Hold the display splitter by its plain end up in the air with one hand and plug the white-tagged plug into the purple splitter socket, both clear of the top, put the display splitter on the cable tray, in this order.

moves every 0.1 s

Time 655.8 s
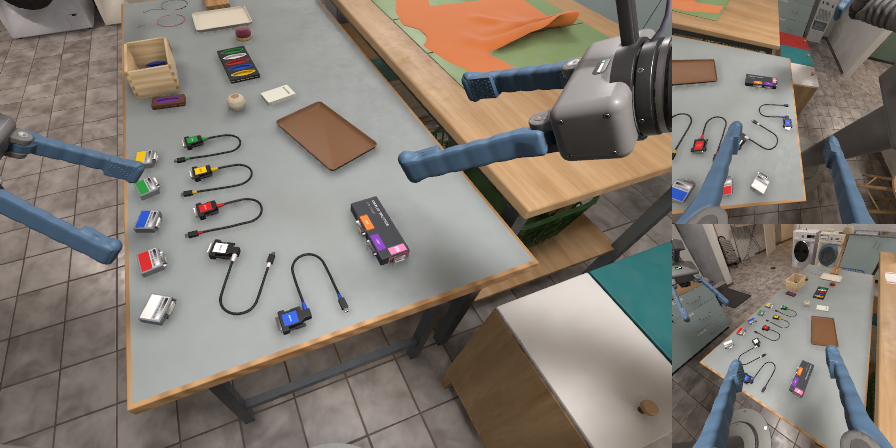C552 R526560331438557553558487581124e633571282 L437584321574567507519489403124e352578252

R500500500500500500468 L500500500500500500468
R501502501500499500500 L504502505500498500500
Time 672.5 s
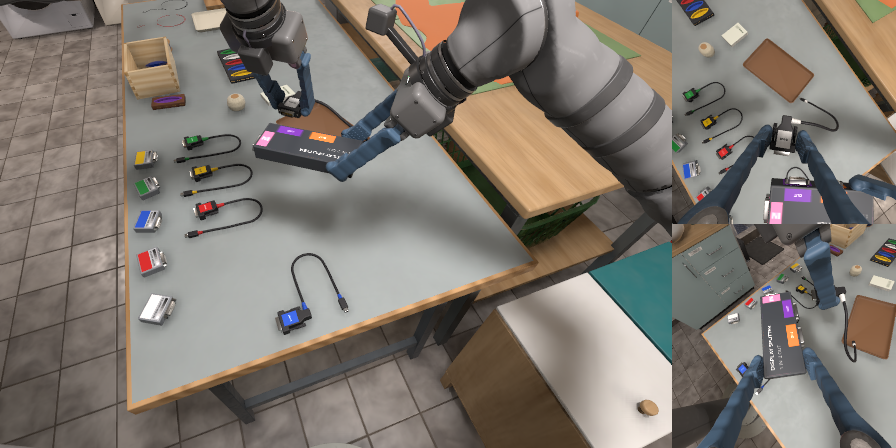C552 R500590352440578518530500595059e605579306 L482589381513593535594500465037e400524319

R482499501501504501500 L504500473
R490498500 L498500484
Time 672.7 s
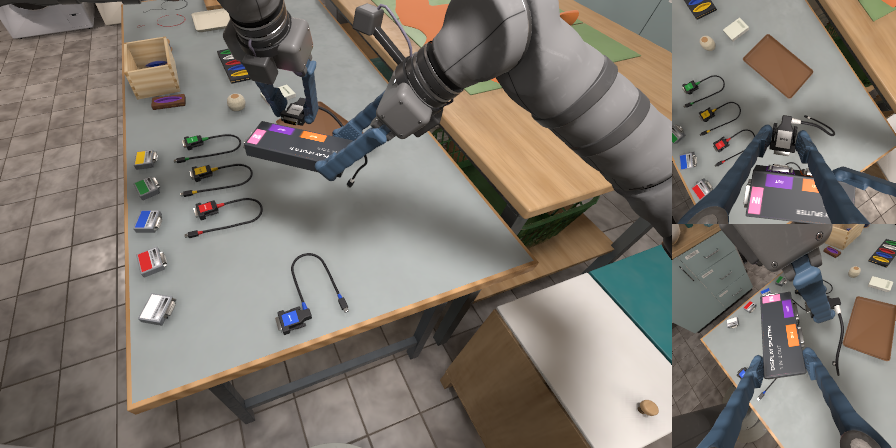C552 R498590352440578520532500595059e603579307 L482589378512593536594501467037e399523319

L498500492499500499500
hold
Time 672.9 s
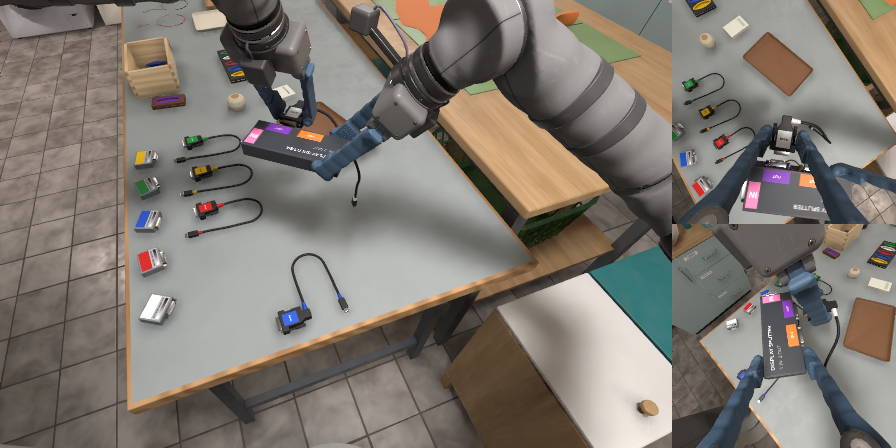C552 R496589352440578521533500595059e602579308 L482589376512593535594500467037e398523318

hold
hold
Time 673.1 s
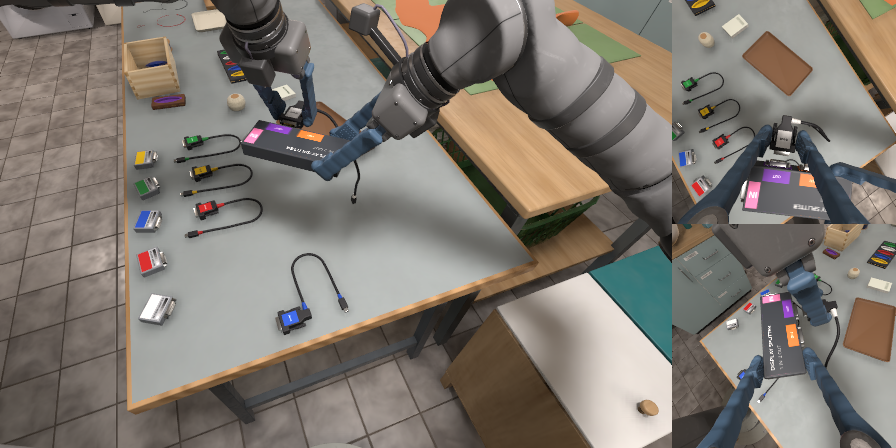C552 R496589352440578521533500595059e602579308 L482589376513593535594500467037e398523318

hold
hold
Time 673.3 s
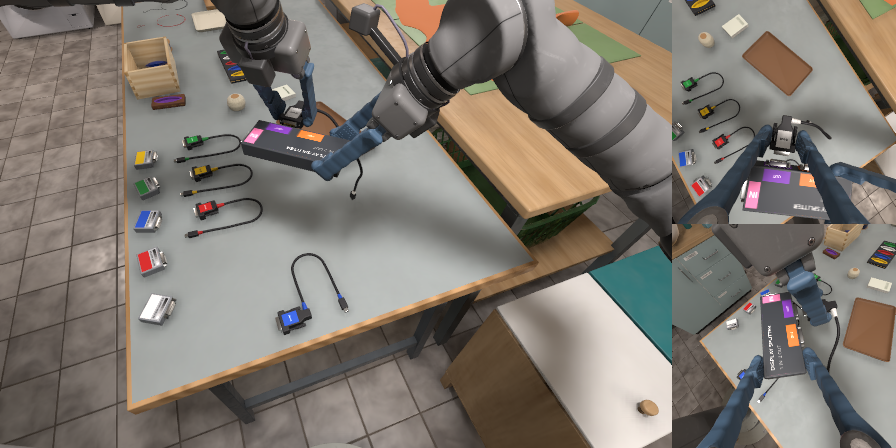C552 R496589352440578521533500595059e602579308 L482589376513593535594500467037e398523318

hold
hold
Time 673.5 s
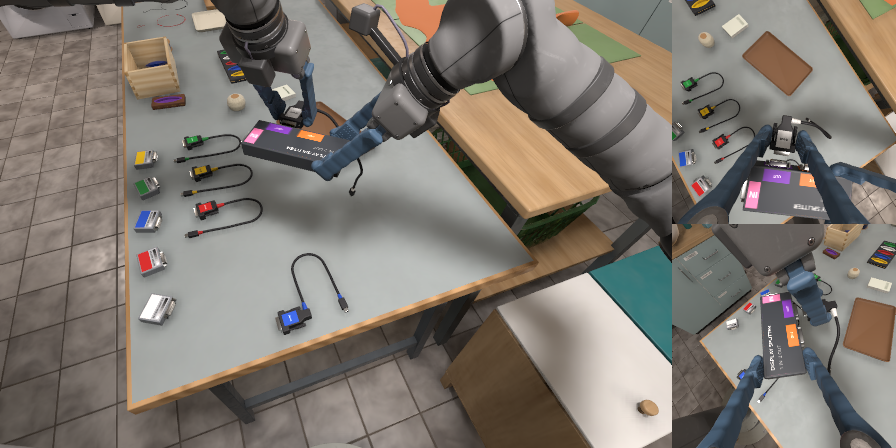C552 R496589352440578521533500595059e602579308 L482589376513593535594500467037e398523318

hold
hold
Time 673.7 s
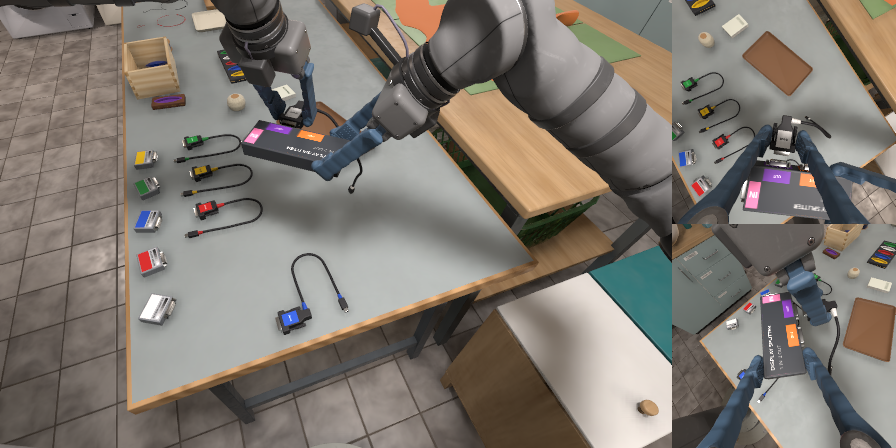C552 R496589352440578521533500595059e602579308 L482589376513593535594500467037e398523318

hold
hold
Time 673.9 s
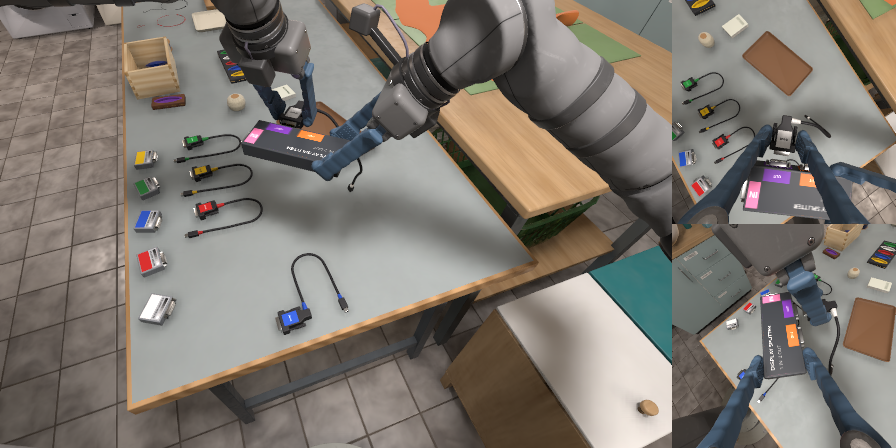C552 R496589352440578521533500595059e602579308 L482589376513593535594500467037e398523318

hold
hold
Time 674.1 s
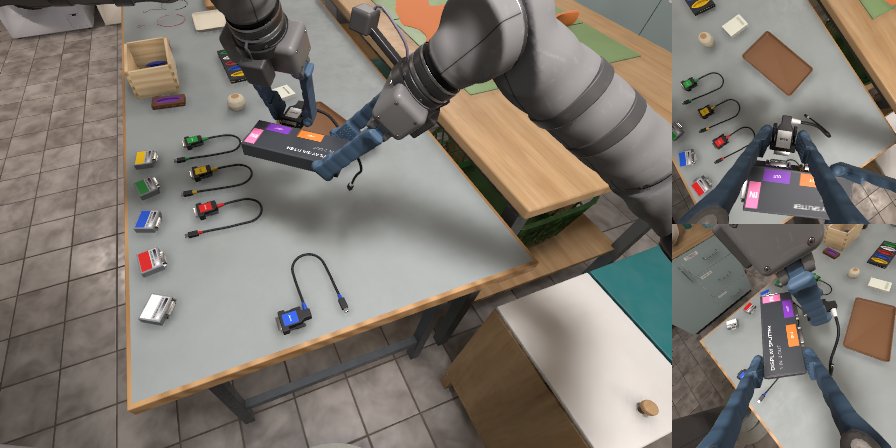C552 R496589352440578521533500595059e602579308 L482589376513593535594500467037e398523318

hold
hold
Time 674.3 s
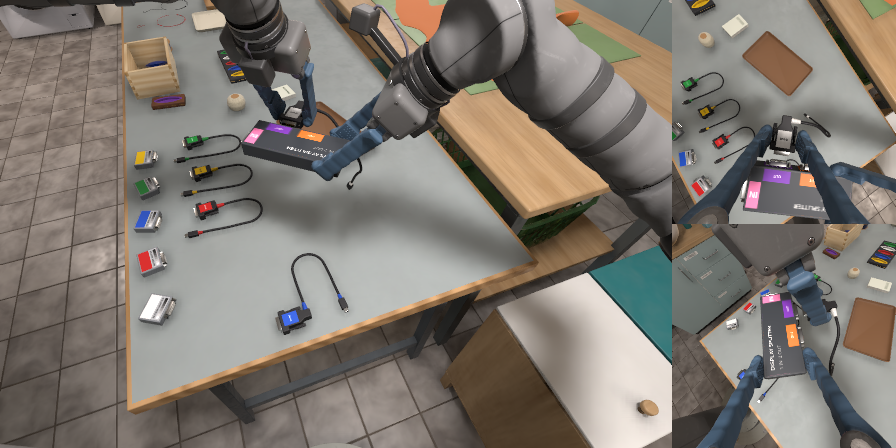C552 R496589352440578521533500595059e602579308 L482589376513593535594500467037e398523318

hold
hold
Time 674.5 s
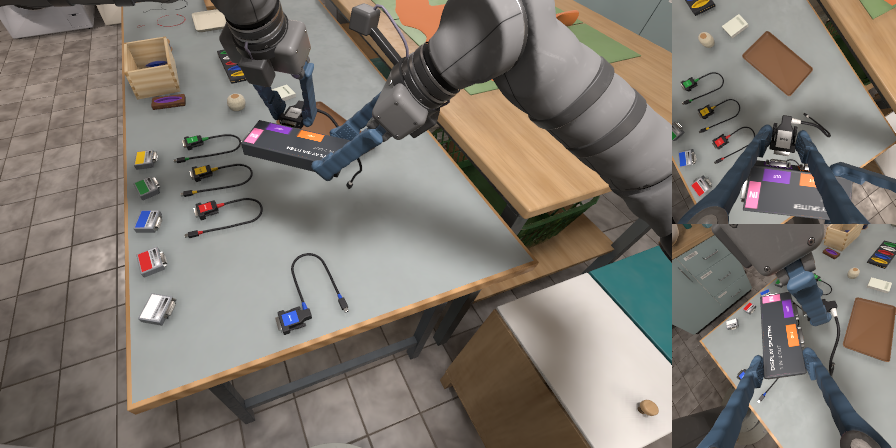C552 R496589352440578521533500595059e602579308 L482589376513593535594500467037e398523318

hold
hold
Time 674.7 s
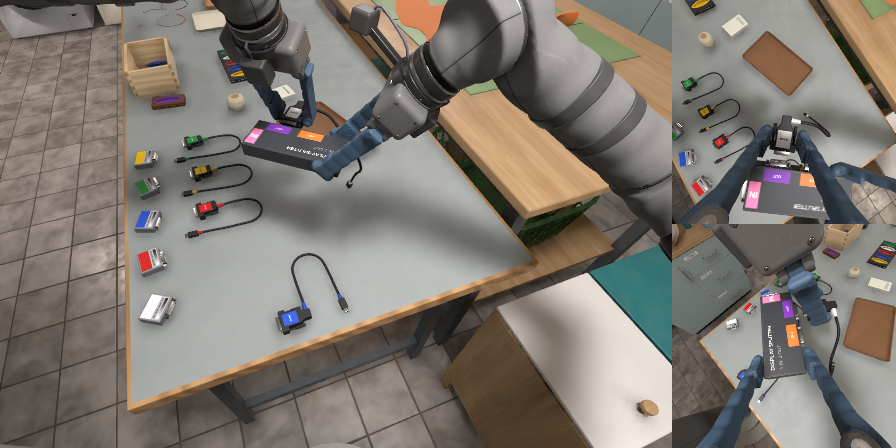C552 R496589352440578521533500595059e602579308 L482589376513593535594500467037e398523318

hold
hold
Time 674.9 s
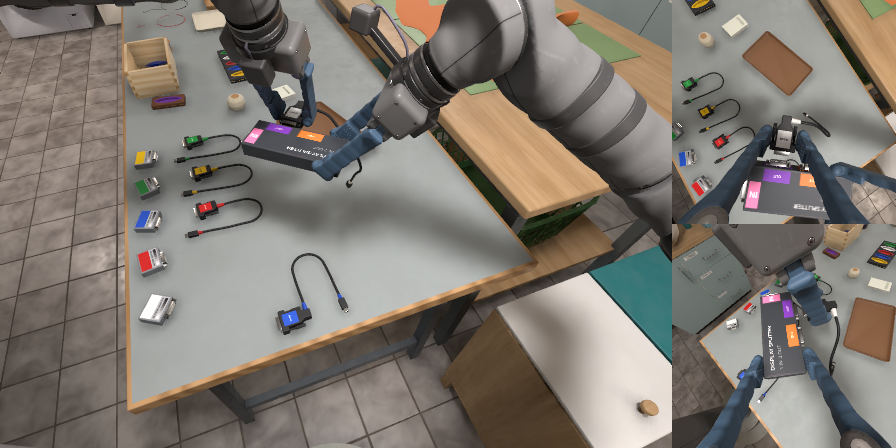C552 R496589352440578521533500595059e602579308 L482589376513593535594500467037e398523318

hold
hold
L498500498
